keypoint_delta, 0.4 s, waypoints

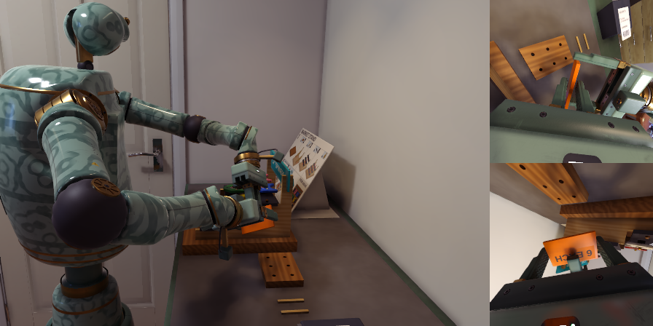R 35 365 867, 49 44 75, -86 40 32, 88. L 34 350 882, 16 81 -57, -49 -44 -75, 18. Base. Camera 504, 0 24 97, 100 -2 0

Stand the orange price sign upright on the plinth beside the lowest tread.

R500500500518490493480508507 L499500500510507514493492487 B500500500
